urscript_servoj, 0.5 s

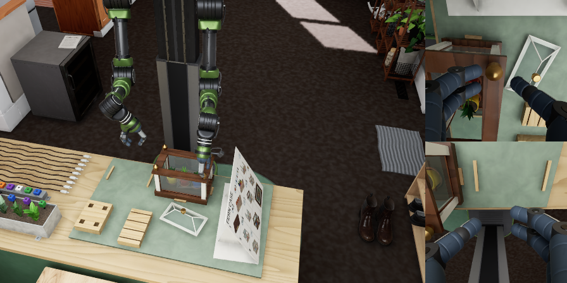R joints -15 17 92 41 -102 112, 526 -32 1078, -8 -2 -100, 10 -99 1, 34, tips 0 -26 145, 12 25 147, -12 25 146. L joints 12 14 94 9 -69 167, 607 321 1063, -1 0 -100, 100 -1 -1, 34, tips 0 26 145, 12 -25 147, -12 -25 147. Torso joints 825. Base. Camera 1686 591 2301, -71 -15 -69, -22 97 1
servoj([-0.2554, 0.2988, 1.6079, 0.7080, -1.7879, 1.9539]) # right
rq_move(187) # right
set_thumb([0.000, -0.026, 0.145]) # right
set_index([0.012, 0.025, 0.147]) # right
set_middle([-0.012, 0.025, 0.146]) # right
servoj([0.2149, 0.2453, 1.6400, 0.1508, -1.2062, 2.9094]) # left
rq_move(187) # left
set_thumb([0.000, 0.026, 0.145]) # left
set_index([0.012, -0.025, 0.147]) # left
set_middle([-0.012, -0.025, 0.147]) # left
set_torso([0.825])
set_base([0.000, 0.000, 0.0000])

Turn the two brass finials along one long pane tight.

servoj([-0.3880, 0.5828, 1.1289, 0.7095, -1.7911, 1.5588]) # right
rq_move(186) # right
set_thumb([0.000, -0.025, 0.145]) # right
servoj([0.2155, 0.2446, 1.6415, 0.1518, -1.2070, 2.9091]) # left
set_middle([-0.012, -0.026, 0.147]) # left
